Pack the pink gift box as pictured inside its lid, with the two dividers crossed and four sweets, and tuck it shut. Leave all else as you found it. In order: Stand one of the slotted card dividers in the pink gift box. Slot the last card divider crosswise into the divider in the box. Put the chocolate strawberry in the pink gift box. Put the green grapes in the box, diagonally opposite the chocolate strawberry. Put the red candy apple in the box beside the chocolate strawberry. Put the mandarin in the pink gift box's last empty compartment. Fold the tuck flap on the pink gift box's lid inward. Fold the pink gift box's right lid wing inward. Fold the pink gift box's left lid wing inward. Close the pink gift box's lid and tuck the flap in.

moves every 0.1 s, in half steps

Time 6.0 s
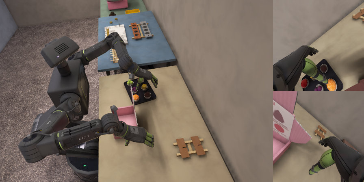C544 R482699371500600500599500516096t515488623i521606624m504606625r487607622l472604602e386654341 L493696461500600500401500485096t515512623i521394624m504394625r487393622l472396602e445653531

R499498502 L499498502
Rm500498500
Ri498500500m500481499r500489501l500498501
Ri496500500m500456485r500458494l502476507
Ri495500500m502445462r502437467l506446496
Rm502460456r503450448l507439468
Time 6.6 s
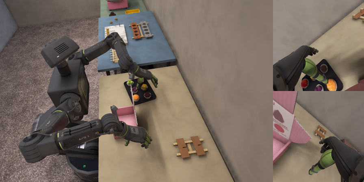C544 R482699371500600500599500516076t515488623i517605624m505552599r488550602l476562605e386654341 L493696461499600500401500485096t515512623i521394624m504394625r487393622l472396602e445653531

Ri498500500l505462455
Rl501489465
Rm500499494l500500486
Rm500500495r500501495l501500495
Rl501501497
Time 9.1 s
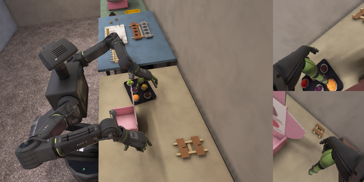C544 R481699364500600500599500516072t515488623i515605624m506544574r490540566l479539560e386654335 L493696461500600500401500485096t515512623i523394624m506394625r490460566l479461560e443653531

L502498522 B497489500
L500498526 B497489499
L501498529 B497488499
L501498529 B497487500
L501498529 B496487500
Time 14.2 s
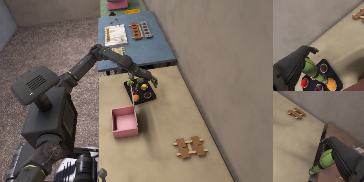C544 R479702302502599513599497509072t515488623i515606624m506544574r490540566l479539560e381663273 L493696461499600500401500485096t515512623i523394624m506394625r490460566l479461560e418663514

R545534495527510498500e536570485
R554540505528508500500e549570490
R562544517527508502500e562572495
R571546533526506504500e574572504
R579542549525502503500e585566513
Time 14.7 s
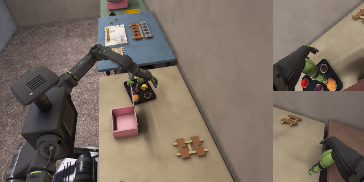C544 R495713306503592538600496501072t515488623i515606624m506544574r490540566l479539560e396682271 L493696461500600500401500485096t515512623i523394624m506394625r490460566l479461560e418662514

R581540565520498504500e592552524 Le500500500
R582530580515496506500e596536534
R582516591509494504500e601516543
R578508596503492503500e600502551
R572494598497492501500e593492557
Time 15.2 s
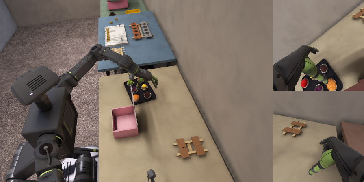C544 R518721328496587550600502506072t515488623i515606624m506544574r490540566l479539560e423690282 L493697461499600500401499485096t515512623i523394624m506394625r490460566l479461560e418663514

R565482595494494500500e587478561
R557474588490494498500e575468560
R548468578486496497500e562464560 Le503502499
R542464567485496494500e552462558
R534464555488496493500e540462551 Le500498500
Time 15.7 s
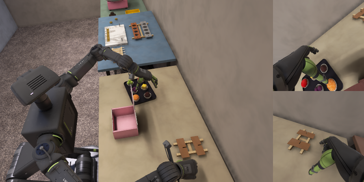C544 R534715350494591541599501511072t515488623i515606624m506544574r490540566l479539560e443682298 L493696461500600500401500485096t515512623i523394624m506394625r490460566l479461560e418663514

R526466543489498496500e528468542
R519468533491500494500e521472532
R511484522493500495500e511482520
R504488510e506490511
R499494502498500499500e504498506
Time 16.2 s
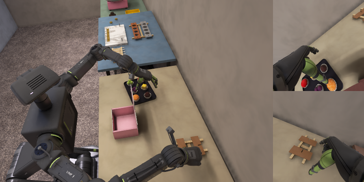C544 R539709358497594534599498513072t515488623i515606624m506544574r490540566l479539560e448676305 L493696461499600500401500485096t515512623i523394624m506394625r490460566l479461560e417662514

hold
hold
hold
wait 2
R496494500
hold
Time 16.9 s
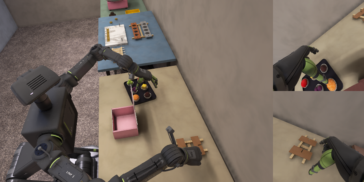C544 R538709357497594534599498513072t515488623i515606624m506544574r490540566l479539560e448676305 L493696461499600500401499485096t515512623i523394624m506394625r490460566l479461560e417662514

hold
hold
R496504511t500509502i500492502 Lt500491501i500512501m500509500
R495512524t500512501i500489501 Lt500488501i500515501m500512500
R492524540t500513501i500487501 Lt500487501i501513500m500512500
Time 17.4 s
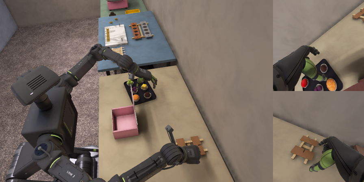C544 R538711361497594534599499513057t515498625i515596625m506544574r490540566l479539560e448676306 L493696461499600500401499485082t515502624i523408625m506404625r490460566l479461560e417662514

R492532553t500510497i500489494 Lt500488500i501511500m500512500
R491534555t500510492i500488487 Lt500487500i500512500m500512500
R489530548t500512484i500490485 Lt500488500i500512500m500512500
R492518531t501513494i500495502m500500499r500500499l500500499 Lt500488500i500512500m500512500
R497506514t500500498i500499497m501500500r500499500 Lt500490500i500512500m500512500
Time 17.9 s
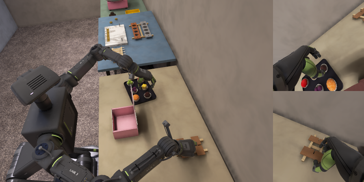C544 R536719372497594534599499513031t516516614i515581617m506544574r490540566l479539560e450679309 L493696461499600500401499485045t515484624i524426625m506422625r490460566l479461560e417662514

R499500504t499501497i500498498r499500500 Lt500491500i500512500m500512500
R497498501t500510494i502488493m500500498r500500498l500500499 Lt500491500i500511500m500512500
Rt500499496i500501496m500500501r500501500l500500501 Lt500490500i500506500m501507500
Rt500501501i500498499m499500500r500500499l501500500 Lt500491500i500503500m500505500
Rt500494499i499506499m500500501r500500501l500500501 Lt500496500m500504500
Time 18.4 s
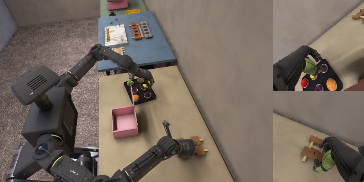C544 R536719372497594534599499513028t515517611i516576610m506544574r490540565l479539559e450679309 L493696461499600500401499485018t515470625i524438626m506436626r490460566l479461560e417662514

Rt500497498 Lt500499499i500502499m500502499
L497496501t501492498i499505499m500505499r500499498l500500498
Rt500499499 L496496500t500498500i499500500m500501500r500499500l500500499
Li500498501
Lr500500501l500500501
Lm500499500
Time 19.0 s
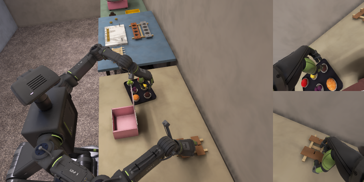C544 R536719372497594534599499513032t516515608i516579609m506544574r490540566l478539560e450679309 L493696461499600500401499485014t515468624i524438626m506439625r490459566l479461560e417662514

hold
L499492504
L497482507
L496462516
L493442523
L493434527
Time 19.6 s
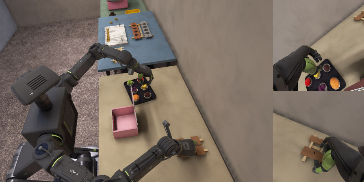C544 R536719372497594534599499513032t516515608i516579609m506544574r490540566l478539560e450679309 L492689464499600500401499485014t515468624i524438626m506438625r490459566l479461560e416660514

L494438526
L494454519
L496472509
L499488504
hold
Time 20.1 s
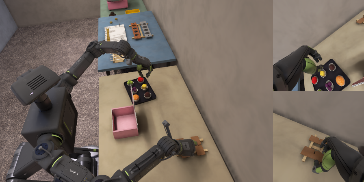C544 R536719372497594534599499513032t516515608i516579609m506544574r490540566l478539560e450679309 L492679469499600500401499485014t515468624i524438626m506438625r490459566l479461560e414656514

hold
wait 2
L497498497498500499500
L496498490494500500500
L497498481488500502500e501496498
L495496474484500502500e501494496
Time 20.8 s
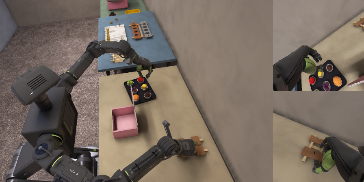C544 R536719372497594534599499513032t516515608i516579609m506544574r490540566l478539560e450679309 L491678465499600494401498485014t515468624i524438626m506438625r490459566l479461560e414656514

L494494467480498503500e501494496
L493494458477498504500e502496494
L492490451472498506500e502496494
L489488446467496506500e501496496
L488482439462496508500e502494494
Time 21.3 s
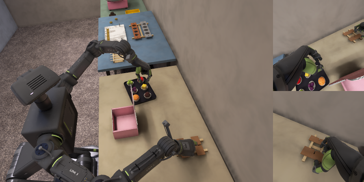C544 R536719372497594534599499513032t516515608i516579609m506544574r490540566l478539560e450679309 L489676452494595469402489484014t515468624i524438626m506438625r490459566l479461560e414655513

L484478433459494511500e503492493
L481472430454492514500e503492493
L480466427450492517500e503492493
L481458425446490521500e503492493
L479448425445488525500e504490491
